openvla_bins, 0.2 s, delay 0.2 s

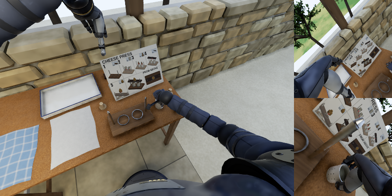R 85 24 843, 23 48 85, -43 -73 53, 53, tips 15 13 125, 21 81 126, 4 81 125, -12 76 122, -27 78 109. L -157 -199 443, 0 59 81, 19 79 -58, 96, tips 15 12 123, 21 -106 124, 4 -106 125, -13 -107 122, -28 -104 102. Base. Camera 753, 0 -59 -81

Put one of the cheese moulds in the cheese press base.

127 123 122 128 128 128 100 128 128 128 128 128 128 128 128 128 128 128 128 128 128 128 128 128 128 128 128 128 255 128 128 128 128 128 128 128 128 128 128 128 128 128 128 128 128 128 128
